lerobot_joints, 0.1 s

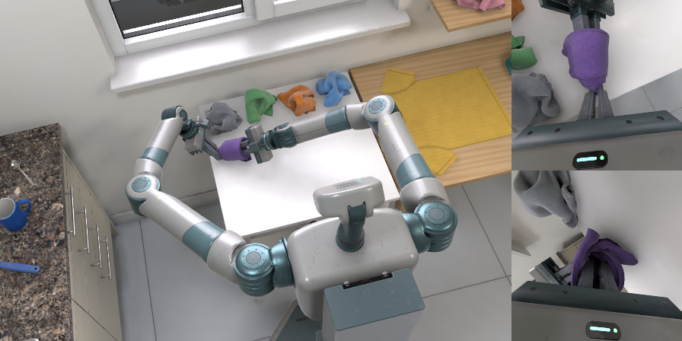R joints 83 6 -115 79 -149 1 -173, 677 244 813, 26 85 -46, -72 -15 -68, 12. L joints 81 42 -92 69 114 -76 95, 686 272 800, -13 -44 -89, -96 28 0, 7. Torso joints 636. Base. Camera -485 254 2536, 52 -5 -85, -22 -97 -8
{"right_j1.pos": 83.2, "right_j2.pos": 6.4, "right_j3.pos": -115.0, "right_j4.pos": 78.9, "right_j5.pos": -149.1, "right_j6.pos": 1.3, "right_j7.pos": -172.6, "right_grip.pos": 9, "left_j1.pos": 80.7, "left_j2.pos": 42.4, "left_j3.pos": -91.7, "left_j4.pos": 69.0, "left_j5.pos": 113.5, "left_j6.pos": -76.1, "left_j7.pos": 95.0, "left_grip.pos": 6, "t1.pos": 635.8, "forward.pos": 0.0, "left.pos": 0.0, "turn_left.pos": 0.0}

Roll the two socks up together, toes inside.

{"right_j1.pos": 83.2, "right_j2.pos": 6.9, "right_j3.pos": -114.7, "right_j4.pos": 79.6, "right_j5.pos": -149.2, "right_j6.pos": 1.1, "right_j7.pos": -172.8, "right_grip.pos": 10, "left_j1.pos": 80.7, "left_j2.pos": 42.2, "left_j3.pos": -91.6, "left_j4.pos": 69.0, "left_j5.pos": 113.6, "left_j6.pos": -76.0, "left_j7.pos": 95.2, "left_grip.pos": 5, "t1.pos": 635.8, "forward.pos": 0.0, "left.pos": 0.0, "turn_left.pos": 0.0}
